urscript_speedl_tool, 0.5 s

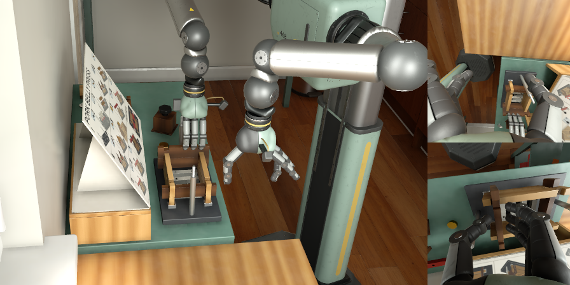R -4 953 1455, 2 99 -12, 13 -12 -98, 24, tips 0 -22 145, 23 20 147, 0 20 147, -23 20 147. L 142 855 1163, 0 100 0, -99 0 -17, 96, tips 0 58 145, 23 -102 129, 0 -56 147, -23 -102 129. Base. Camera 1078, 3 55 84, 100 -6 0

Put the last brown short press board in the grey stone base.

speedl(in_tool([-0.011, -0.028, -0.167, 0.00, 0.00, 0.00]), a=5) # right
rq_move(206) # right
set_thumb([0.000, 0.000, 0.000]) # right
set_index([0.000, 0.000, 0.000]) # right
set_middle([0.000, 0.000, 0.000]) # right
set_ring([0.000, 0.000, 0.000]) # right
speedl(in_tool([0.000, 0.000, 0.000, 0.00, 0.00, 0.00]), a=5) # left
rq_move(60) # left
set_thumb([0.000, 0.000, 0.000]) # left
set_index([0.000, 0.000, 0.000]) # left
set_middle([0.000, 0.000, 0.000]) # left
set_ring([0.000, 0.000, 0.000]) # left
set_base([0.000, 0.000, 0.000])
